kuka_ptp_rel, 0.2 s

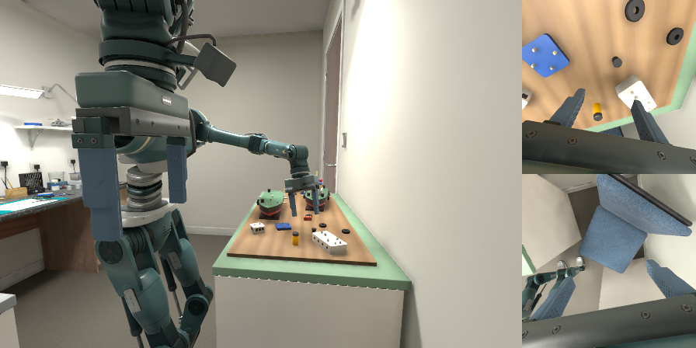R joints 138 15 123 87 32 61 109, 355 -579 264, 0 0 -100, 0 -100 0, 110. L joints 77 16 -87 73 -99 67 120, 551 -7 94, 13 -29 -95, 88 -40 24, 71. Torso joints 465. Base. Camera 502 -806 330, -13 98 -13, 99 13 0

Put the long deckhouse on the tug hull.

L: PTP_REL {A1 -0.87, A2 -3.69, A3 1.44, A4 -6.09, A5 0.00, A6 -1.09, A7 11.39}
